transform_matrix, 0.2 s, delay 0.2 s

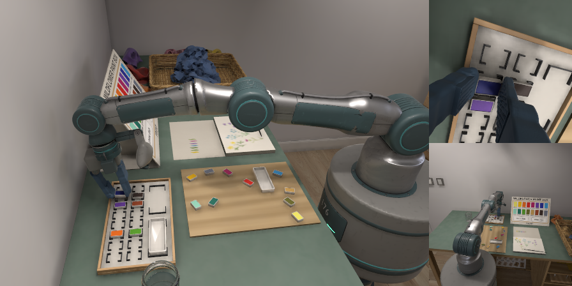R 759 -98 39, -20 1 -98, -98 2 20, 28. Base. Camera 651 634 671, -16 -82 -55, -98 17 4
matrix: -0.022 -0.980 -0.199 0.759 -1.000 0.021 0.007 -0.098 -0.003 0.199 -0.980 0.039; gripper: 0.028
base: 0.000 0.000 0.000

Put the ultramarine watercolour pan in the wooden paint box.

matrix: -0.023 -0.980 -0.197 0.758 -1.000 0.022 0.007 -0.097 -0.003 0.197 -0.980 0.037; gripper: 0.025
